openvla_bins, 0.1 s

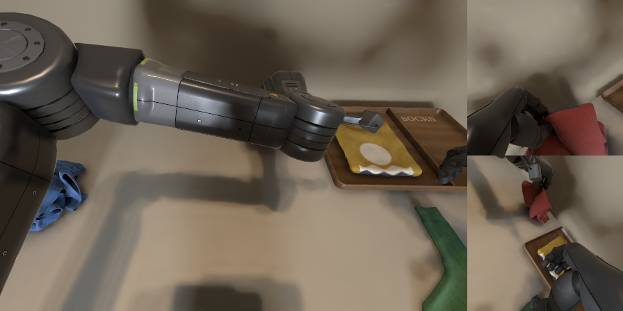R 375 59 315, -2 65 76, -43 -69 58, 55, tips 15 12 124, 21 82 125, 4 82 125, -12 82 122, -28 84 109. L 114 -116 463, 0 12 99, -4 99 -12, 0, tips 15 -44 122, 21 -59 125, 4 -58 126, -13 -52 122, -28 -54 110. Base. Head 0 36. Camera 1212, 2 -65 -76

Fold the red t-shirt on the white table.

128 128 128 128 128 128 146 128 128 128 128 128 128 128 128 128 128 128 128 128 128 128 128 133 128 129 128 128 0 128 128 128 128 128 128 128 128 128 128 128 128 128 128 128 128 128 128 128 128
